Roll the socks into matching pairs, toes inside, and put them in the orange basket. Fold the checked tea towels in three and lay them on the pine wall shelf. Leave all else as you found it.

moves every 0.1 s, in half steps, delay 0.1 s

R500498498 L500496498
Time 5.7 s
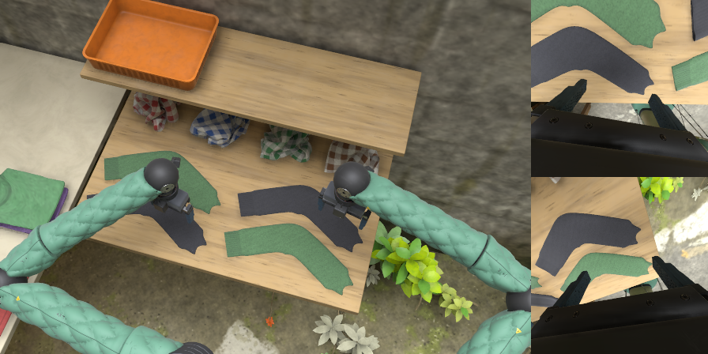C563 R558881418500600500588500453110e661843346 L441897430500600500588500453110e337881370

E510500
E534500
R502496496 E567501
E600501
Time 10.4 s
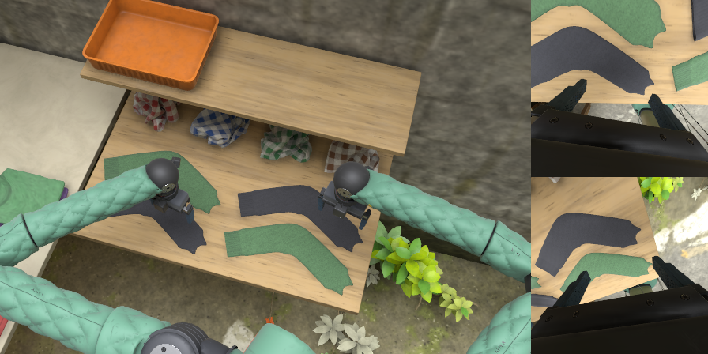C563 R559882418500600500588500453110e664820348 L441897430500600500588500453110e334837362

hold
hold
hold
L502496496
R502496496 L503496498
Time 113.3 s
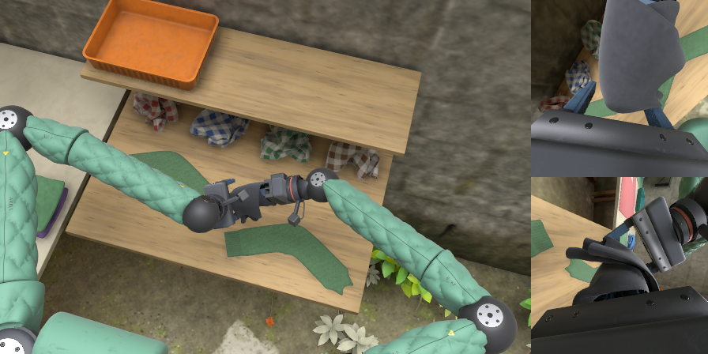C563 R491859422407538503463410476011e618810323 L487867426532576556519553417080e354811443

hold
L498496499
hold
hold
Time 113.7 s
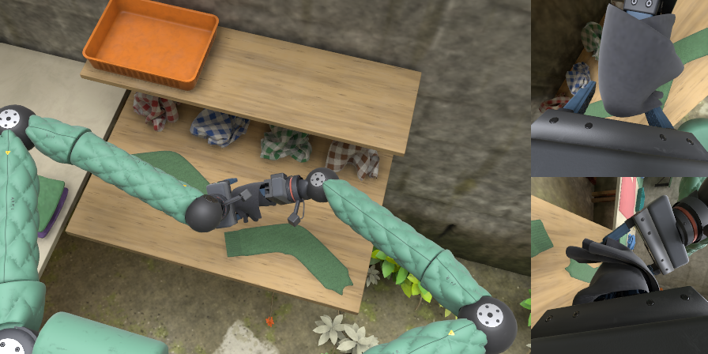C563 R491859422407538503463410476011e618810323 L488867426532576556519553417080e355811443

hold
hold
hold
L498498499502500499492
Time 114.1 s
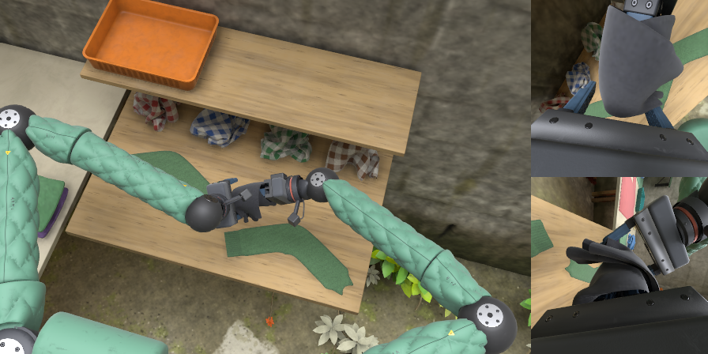C563 R491859422407538503463410476011e618810323 L488866426532576556519553417080e355810443

hold
hold
L498496499499500498492
hold
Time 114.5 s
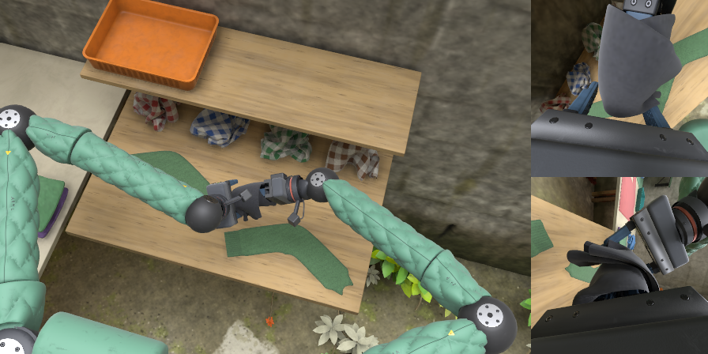C563 R491859422407538503463410476011e618810323 L488867426533576557519554418072e355811443

L498498499500500500492
hold
L497498497500500500492
L497496497
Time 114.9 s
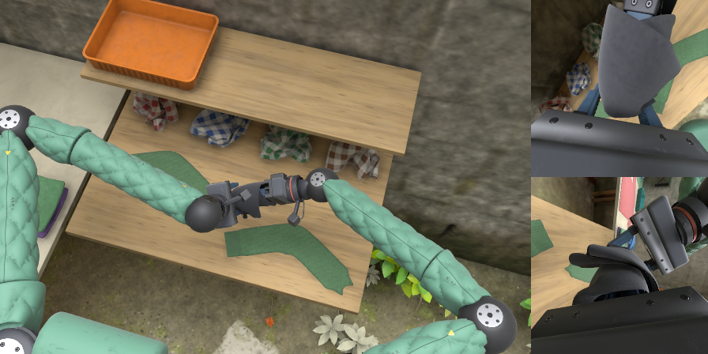C563 R491859422407538503463410476011e618810323 L488867426533576557519553418056e355811443

L498496499500500500492
hold
L498498499500500500492
hold
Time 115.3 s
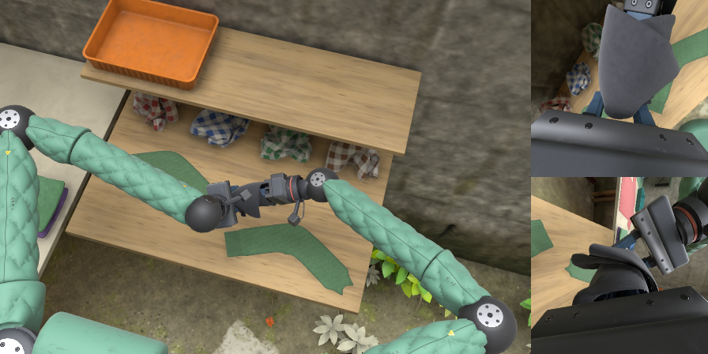C563 R491859422407538503463410476011e618810323 L488867426533576557519553418040e355811443

L498496499500500500492
hold
L498496499500498500492
hold
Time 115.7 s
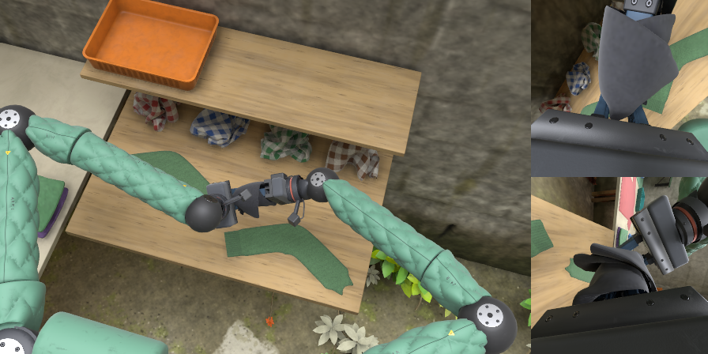C563 R491859422407538503463410476011e618810323 L488867426533576556519553417025e355811443

L499496498500500500492
hold
L499496498501500498494
hold
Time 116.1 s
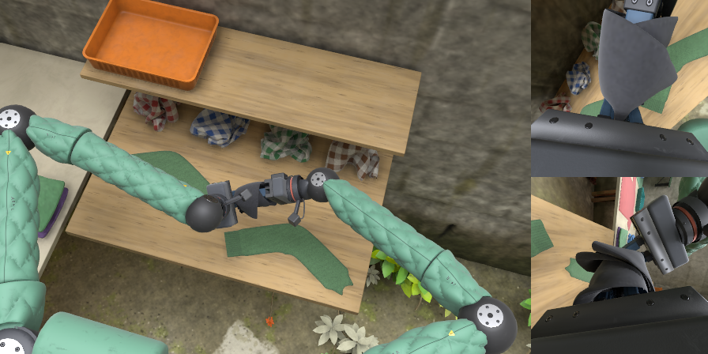C563 R491859422407538503463410476011e618810323 L488867426532576556519553418014e355811443

L498498499500500500500
hold
L499496498500500500495
L499496498
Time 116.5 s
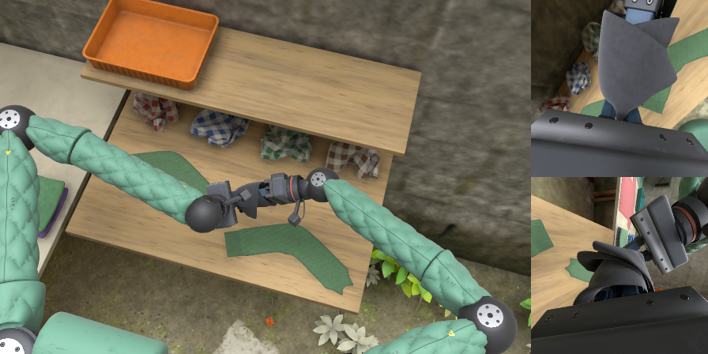C563 R491859422407538503463410476012e618810323 L488867426532576557520553418010e355811443

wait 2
R497496497
R501494498
R508492498
R512492498
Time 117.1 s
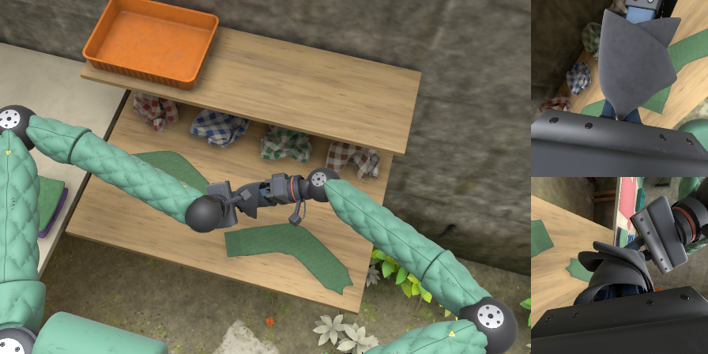C563 R492859422407538503463410476011e618810323 L488866426533576557520553418010e355811443

R514490498
R514490498
R514490498
R512492498
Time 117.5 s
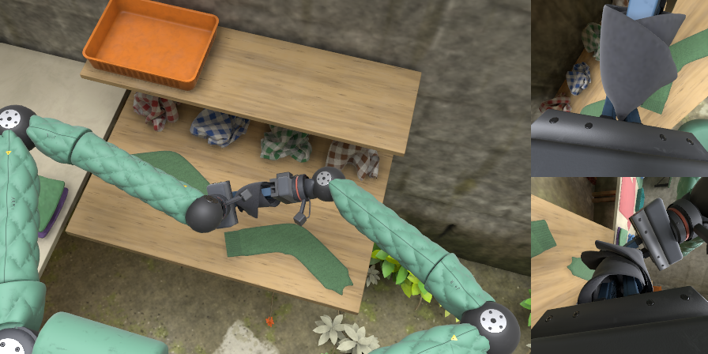C563 R495858422407538503463410476012e619810321 L489866426532576557520553418009e355811443

R512492498
R512490498
R510492497
R506494498
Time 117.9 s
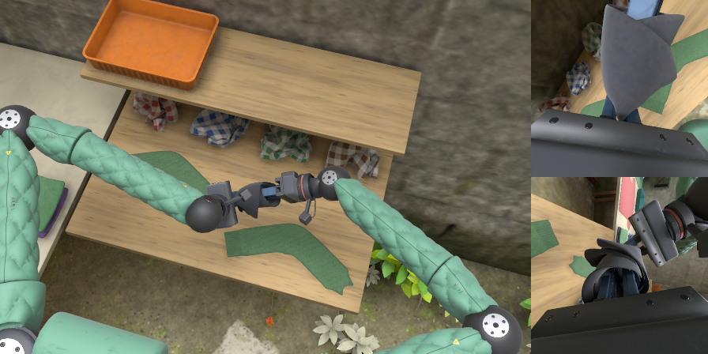C563 R498856422407538503463410476012e620810319 L489867426532576557520553418009e355811443

hold
R499496498
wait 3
R501494498502500499500
R510492497
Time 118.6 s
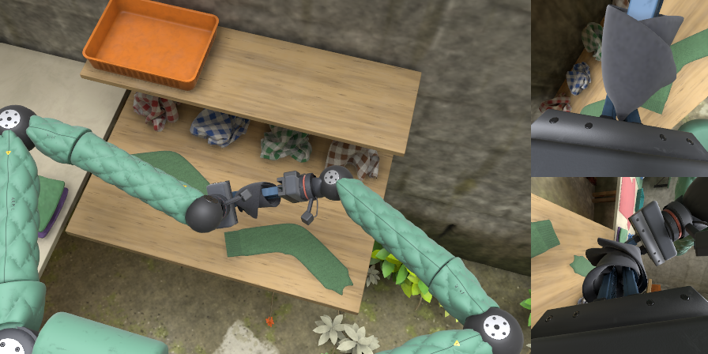C563 R499856422407538503463410476012e620811318 L489867426532576557520553418009e355811443

R518488499504500499500
R522486497504498501500
R522486497504498501500
R522488497504500499500
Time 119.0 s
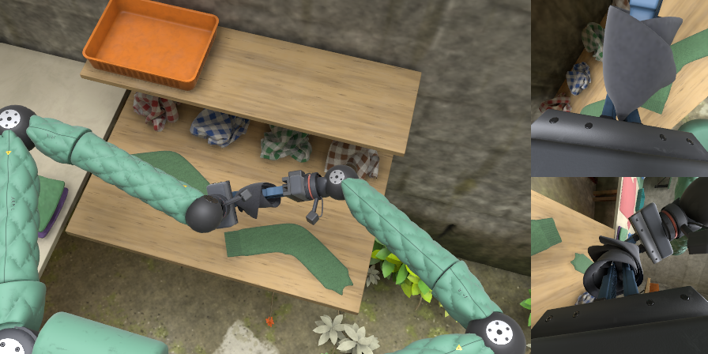C563 R503854422407538503463411474012e621811315 L489866426532576557520553418009e355811443

R523486499506500498500e501498496
R525486499506500500500e502500493
R525486499506498500500
R524486497
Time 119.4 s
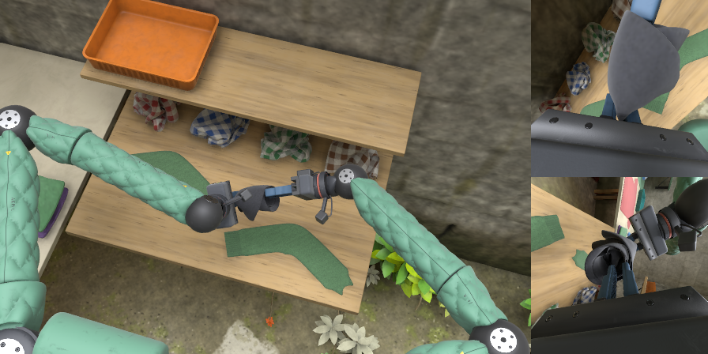C563 R508852422407538504463412471012e622811311 L489867426532576557520553418009e355811443

R524486497504498499500
R524486497504500499500
R524486497506500500500
R522486497506500500500
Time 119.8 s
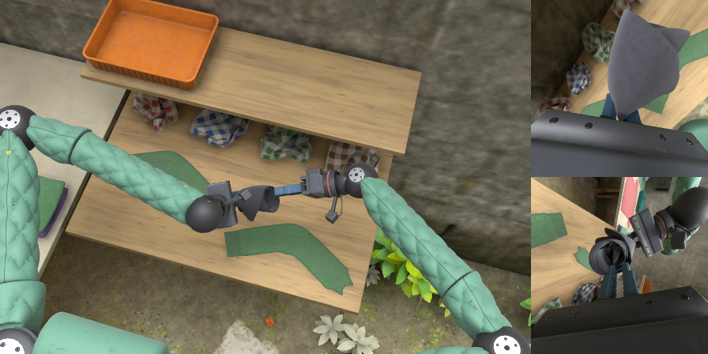C563 R514850422407538504463413468012e623811308 L489867426532576557520553418009e355811443

R518488499
R512490498502498499500
hold
R500496500
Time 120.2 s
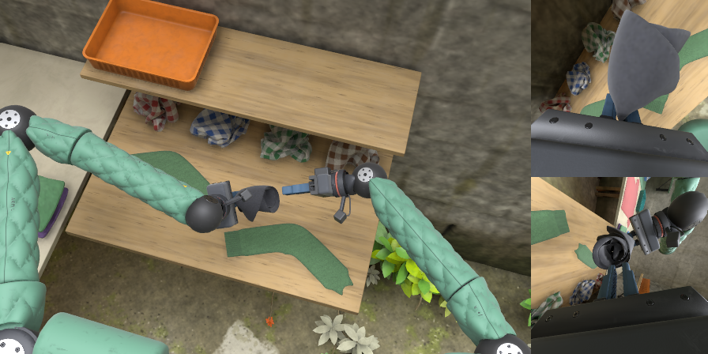C563 R518848421407537506463414465012e624812305 L489866426532576557520553418009e355811443

R498496499
hold
hold
hold
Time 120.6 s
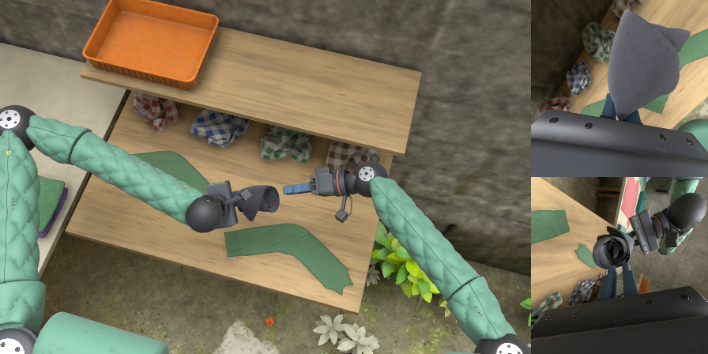C563 R519848422407537505463414465012e624812305 L488867426532576557520553418009e355811443

R497502497508496498500 L494492500
R498508492515492495500 L490484501500502500500
R498512488524486495500 L486476502e484488496
R500516485529480493500 L482472503498502501500e477482494
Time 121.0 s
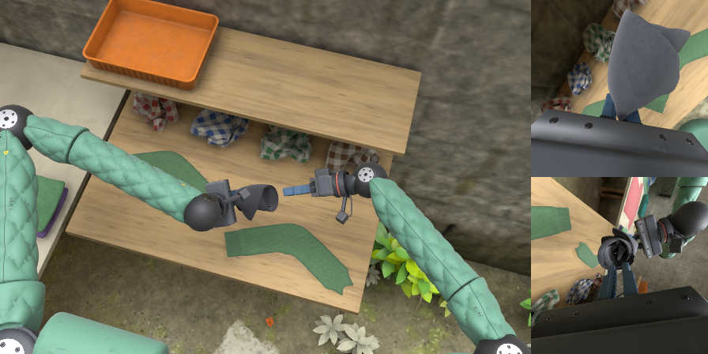C563 R519849421408539504463418457012e624812305 L488865427533576556519553418009e354810442

R501520483531478493500e498510515 L478470505499504502500e475486493
R500520485533478492500 L478468505e471488494
R500518485533478492500 L478468505498502501500
R502520485531478493500 L477468507498502501500
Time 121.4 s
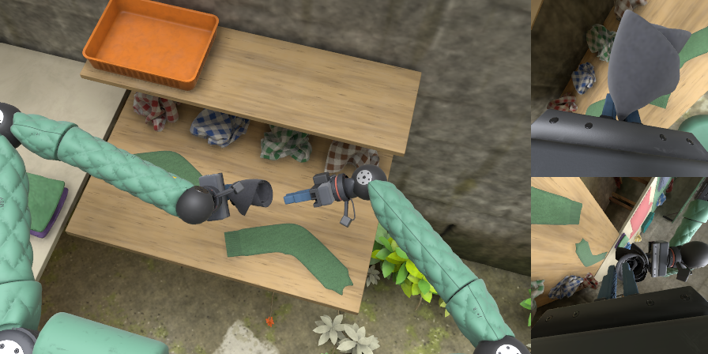C563 R520854418410543499468432433012e624814305 L484859428533576555517553417009e348806441

R504518484533478492500 L478464509498504501500
R502518485533478492500e500508506 L476466510
R502518485533478492500e500508506 L473468508501504502500
R502520487533478492500e500510506 L473466508
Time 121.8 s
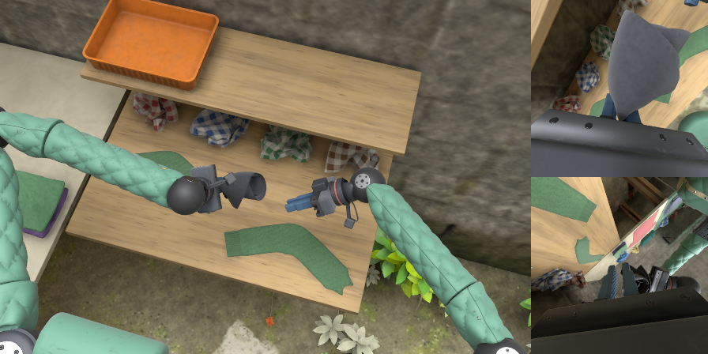C563 R521858415412548496477452415012e624817304 L479852430534577554515552416009e342803439

R502520487533478492500e500512506 L472466511498502501500
R502520487533478492500e499512509 L474466512498502501500
R502518487533478492500e499510509 L472466513498504501500
R504518486533478492500 L470466511
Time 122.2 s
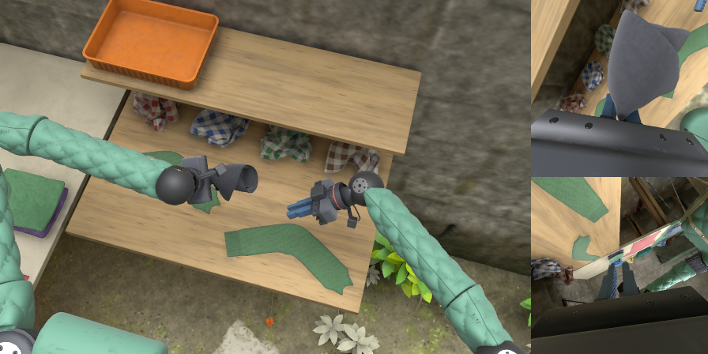C563 R522863413416554495490475404012e625818303 L474846433534578553512552415009e334799436

R505518488533478492500 L470466511501504502500
R505518488533478492500 L471466513501504502500
R505516488532476494500 L471464515
R504518486529474493503 L469464514498502501500
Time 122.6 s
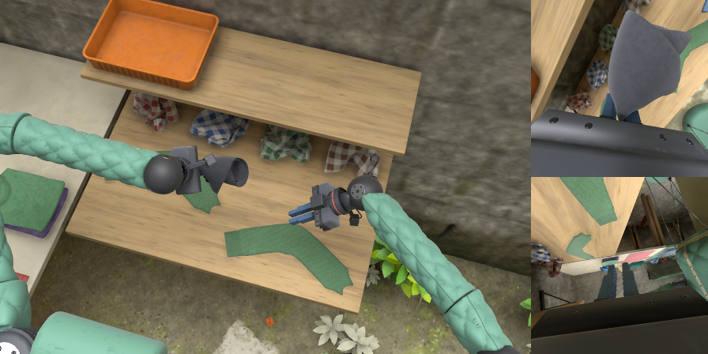C563 R523867410420560495505499400012e625820301 L468839436535578551510552415009e327797433

R504518486527472494500 L465464515499504502500
R505516488527472494505 L463460517499504502500
R505516488527472494500 L462458520499504502500
R506518486527470494500 L461456524
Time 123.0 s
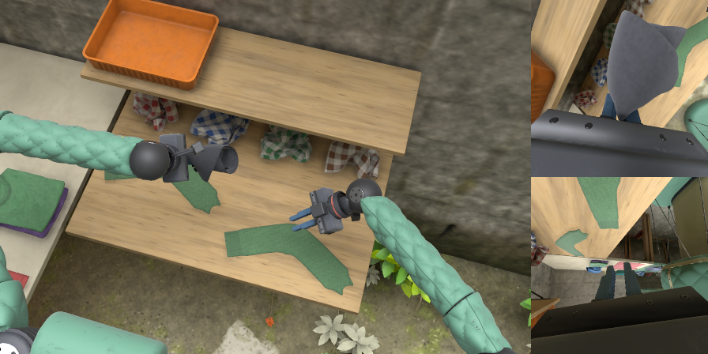C563 R525871408423563493523517404017e625823300 L462833439535579550507551414009e319795429

R506516486525470494500 L460456525499502502500
R507516488525470494505e498504515 L460456527499504502500
R507518489527470494500e500502513 L458456527499504502500
R507516489527470494500e499506509 L459458529499504502500e471496480
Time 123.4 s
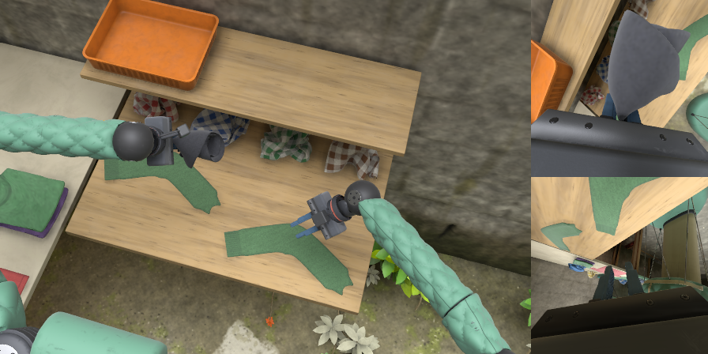C563 R527876405428569489546535418022e625824300 L454823445535581548504550414009e310794424

R507516488525470494500e499508511 L457456532
R507516488525470494504e499508509 L457456532499502502500
R509516489525472494500e499510504 L459460531499504502500
R509516489527470494500e499510504 L460462533499504502500
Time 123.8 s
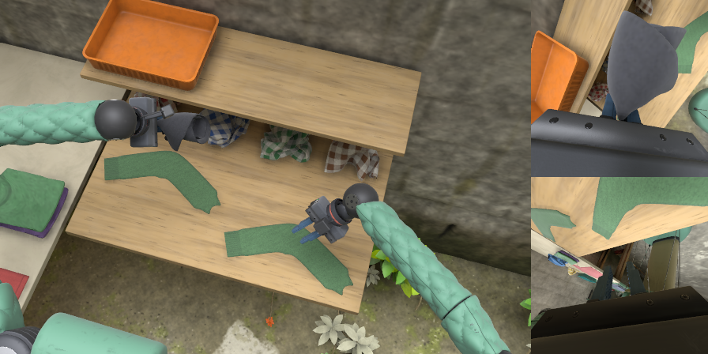C563 R528880403433573488561546436026e626825300 L446816451534581547502549413009e303793419

R509516489527470494500e499506504 L460466533
R508514491527470494504 L460468533499502502500
R510514491528470496500 L462472534499504502500
R508514491524474495500 L468478531499504502500
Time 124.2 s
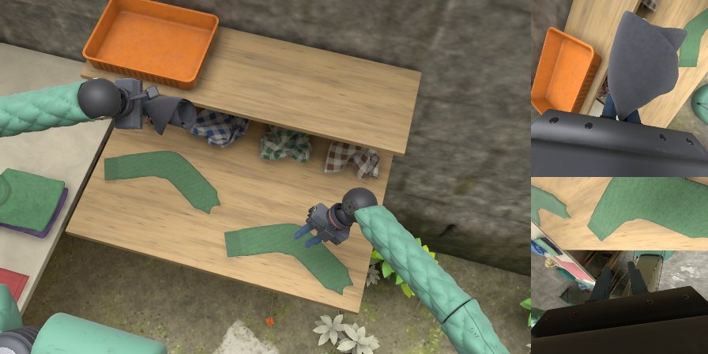C563 R531884401439578489576554464030e626826298 L437808459534583545499548412009e298793416

R505508494515484495500 L481486518501502502496
L491492505
hold
hold
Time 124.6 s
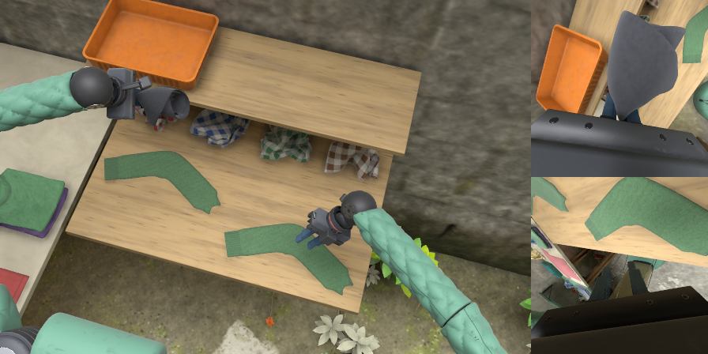C563 R532886401442581490580555477030e626827296 L434806463533583545497548412009e296793414

hold
hold
R503504495508486500503 L487492512498502501500
R508510491518472497504 L477486528499504502500
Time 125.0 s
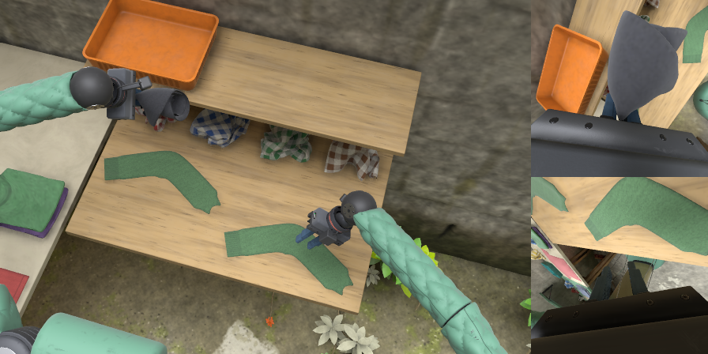C563 R532886401442581490580555478030e626827296 L434806463533583544497548412009e296793414

R511514488519464494500 L471484536499504502500
R511514488519464494500 L472484538e500500500
R510514491519464494500 L471486542499502502500
R512512490519464494505 L474486544499504502500
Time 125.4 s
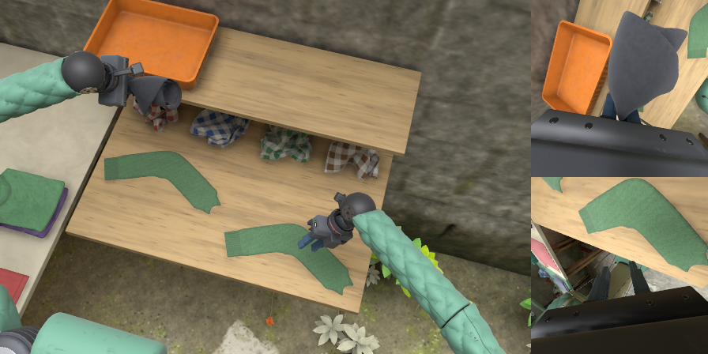C563 R535889399447584488584554506034e626828296 L429803471533584543494547412009e295794413

R512512490517464495500e498502513 L474488546499504502500
R512514490517464495500e498502513 L476486545499504502500
R510512491517466495500e499498511 L478486544499504502500
R512514490519466494504e498508507 L477490547499504502500
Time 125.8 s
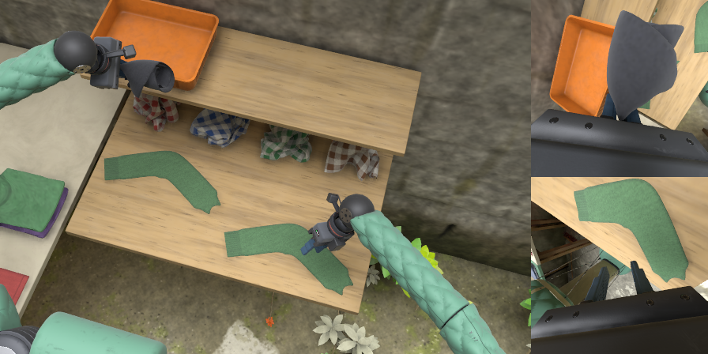C563 R537893397453587486580548535039e626828296 L424801481533585541491546411009e294794413

R514510492519464494500e498506507 L479486548
R514512490519464494503e498506507 L481488548499502502500
R512512492519464494500e500502506 L482494545499504504500
R513510494519464494500e499506504 L484492545499504504500
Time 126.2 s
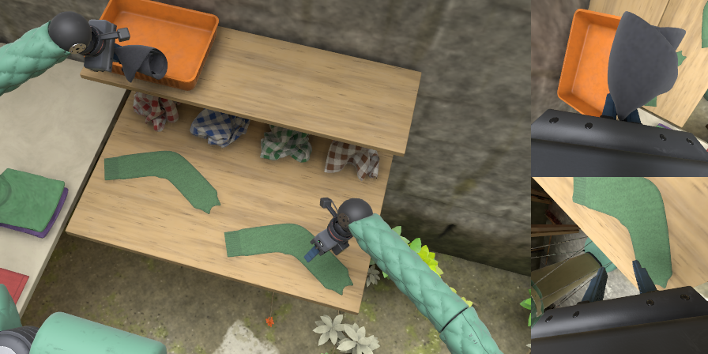C563 R540895396459590487571540557046e626829295 L420800490532586539489544411009e296794414

R513508494517464495500e499506504 L486490544
R514510492517466495504e499504502 L488492541499504502500
R512510492517466495500 L488498537499504502500
R513508494517464495500 L492496536499504502500
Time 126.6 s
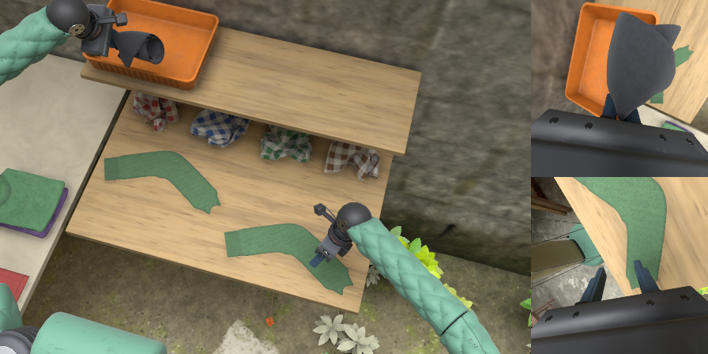C563 R543898395466594490553528580050e627829293 L417799501531588537485543411009e299794417

R513508494515462493500 L492498536
R513508494512462492500 L494498535
R513506494508462491500 L493498531
R513506494508462491503 L493500531
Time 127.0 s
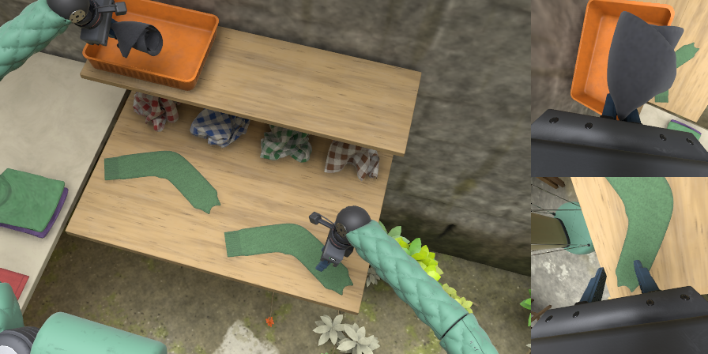C563 R546901394474596491529517594050e627830292 L416799509531588536483542411009e302794419

R514506492508462493500 L495502531500500500500
R514508492508462493500e499498511 L495504531e526498515
R515506493508462493500 L496504528498500501500
R513506494508460491500 L494506529
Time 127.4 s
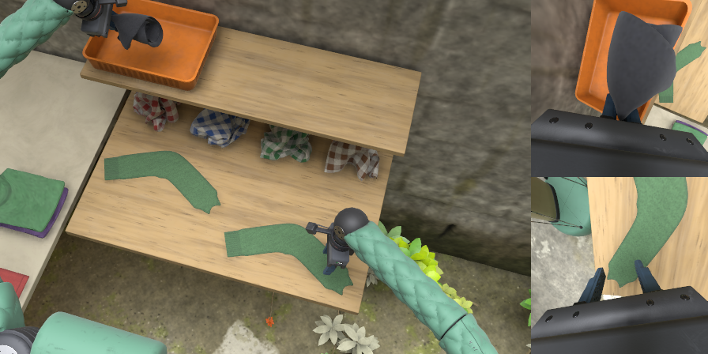C563 R549903393481598490502510599053e627830292 L415800516531588536483542411009e305794421

R515506493508462491500 L494508529
R513506496508462493500 L496508528
R513504496508460493500 L498510528
R513504496508462491500 L497512526498502501500
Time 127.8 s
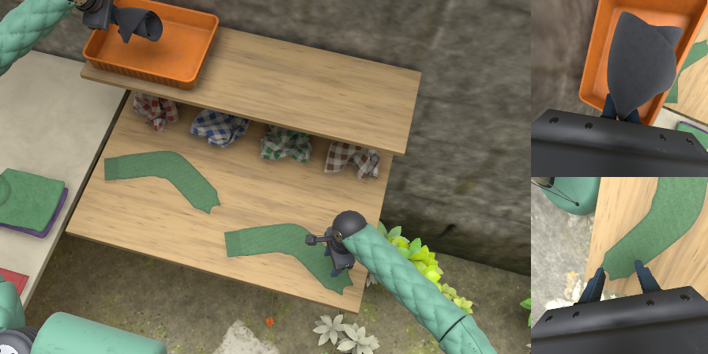C563 R553904392489599492475505597053e627830291 L415802522530589535483541410009e308795423

R515504493508462491500 L497514526
R515504493508462493503e500498500 L499514525
R515504495508462493500e500498500 L501514525
R513502496508464493500e500500500 L502514520
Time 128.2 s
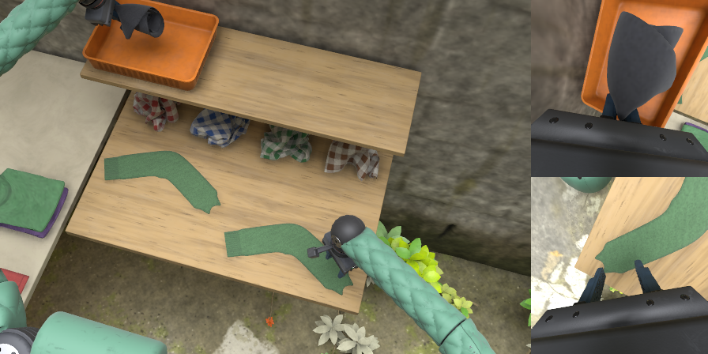C563 R556906391496600495449502586054e627830289 L415806528530589534483540410009e311796425

R511502496506468494500e501500502 L501514516
R508500498505478494500 L502508512
R502498499503488497500 L500502506498500501500
hold
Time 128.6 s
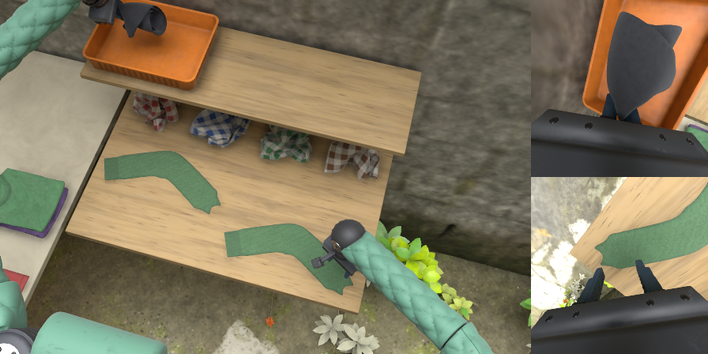C563 R558907391501600499433501574056e627829287 L416809532530589534483540410009e313797426

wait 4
R499498498
hold
R499496498
R499496498
hold
hold
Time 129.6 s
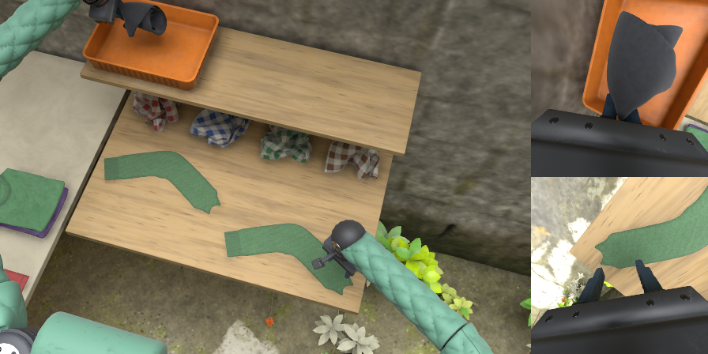C563 R558907391500600500432501573056e627829287 L416809532530589533483539410009e314797427

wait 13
L499498498
L501502502
L499506504
L499508504
L499506504
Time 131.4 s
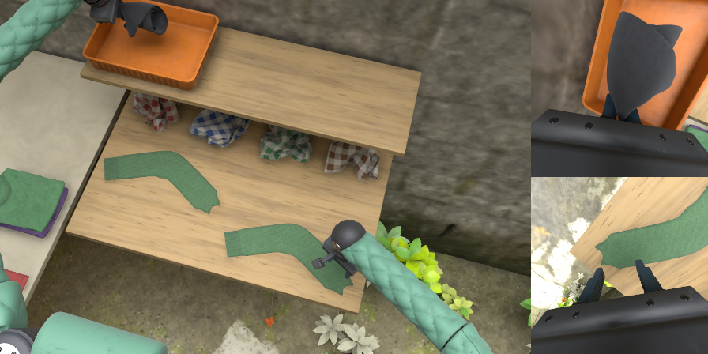C563 R558907391500600500432501573056e627829287 L416810533530589533483539410009e314797427

L501506504502500499500
L501506504
L499508502
L499508502
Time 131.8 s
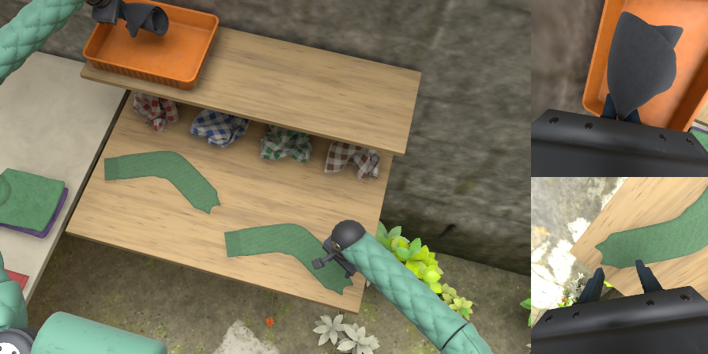C563 R558907391500600500432501573056e627829287 L416812534530589534483540410009e315798428

L499508502
L501508502
L501508502e514502506
L499508502
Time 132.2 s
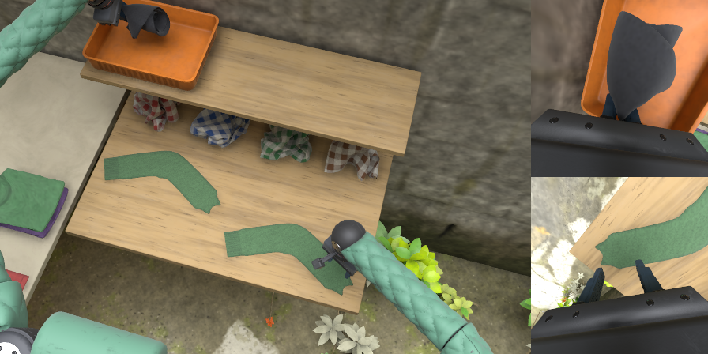C563 R558907391500600500432501573056e627829287 L417814535530589534483540410009e315800428

L499506502
L498510501501500502500
L498510501502500501500
L498508501
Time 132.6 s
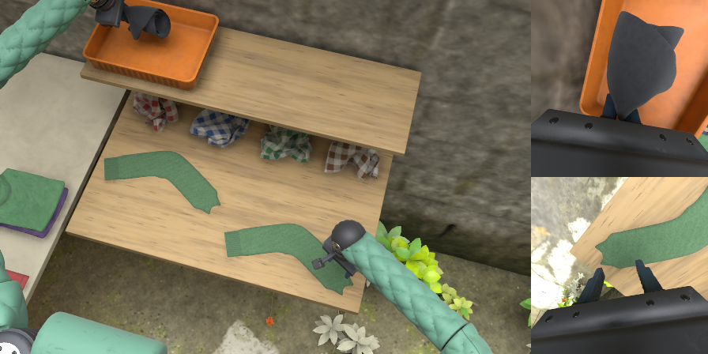C563 R558907391500600500432501573056e627829287 L417816536530589535483541410009e315799428

L498508499
L499508498
L499508498
L499508498
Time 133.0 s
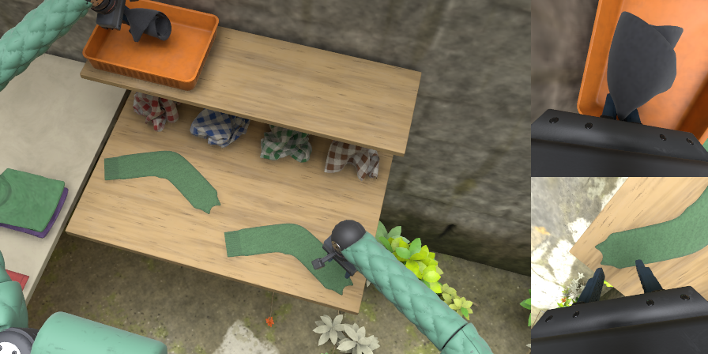C563 R558907391500600500432501573056e627829287 L417819537530589535483541411009e315801428

L498508499
L498508499
L497508497
L496510495
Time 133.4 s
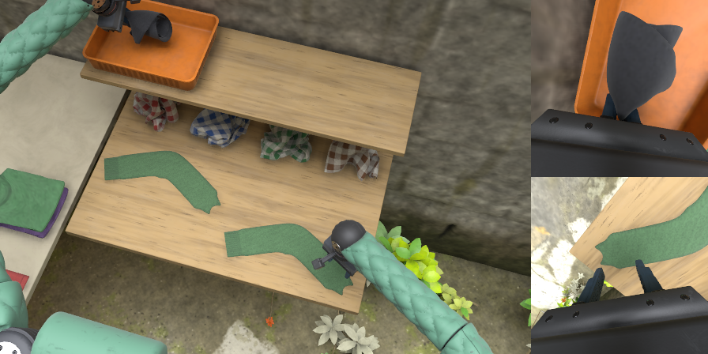C563 R558907391500600500432501573056e627829287 L417821537530589535483541411009e315802428

L496510493
L496508493
L496506493
L496508493
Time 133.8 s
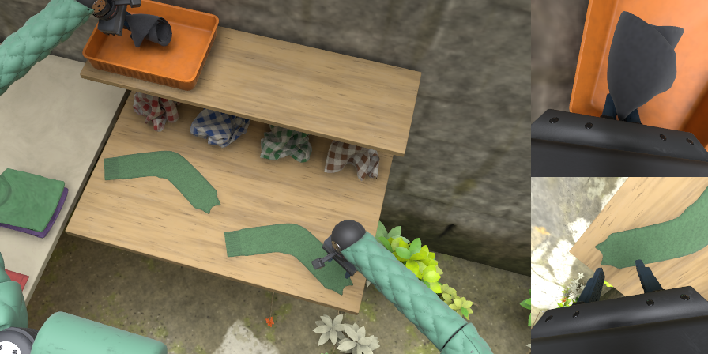C563 R558907391500600500432501573056e627829287 L417824536530589535483541411009e314803428

L496508493
L495506491
L495506491
L495506491
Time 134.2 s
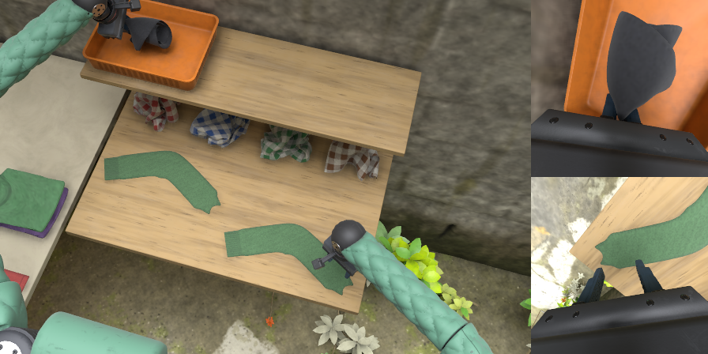C563 R558907391500600500432501573056e627829287 L416826535530589535483541411009e312804427

L497506490
L496506489
L496506489498502501500
L495504489
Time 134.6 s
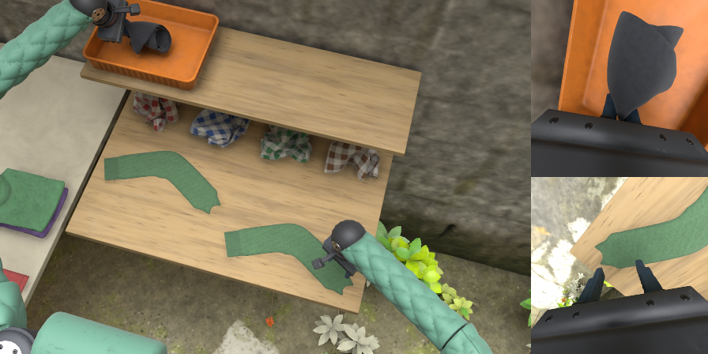C563 R558907391500600500432501573056e627829287 L416828533530589535483541411009e311805427

L495504489499500502500
L495504489497500503500e509498503
L494504487
L494502487499502502500
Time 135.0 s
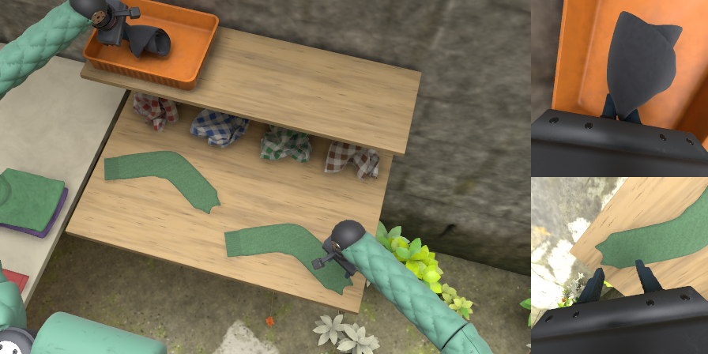C563 R558907391500600500432501573056e627829287 L415829531528590533482539410009e310805426

L497502490499502502500
hold
L497498497
hold
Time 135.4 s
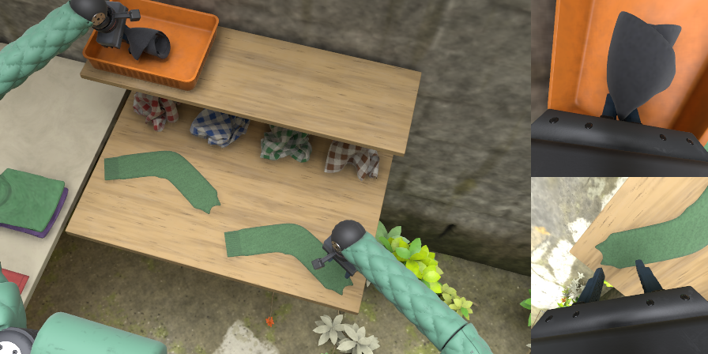C563 R558907391500600500432501573056e627829287 L415830530528590533481539410009e309805426

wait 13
L499500496
L498504494
L498506494
L496504495
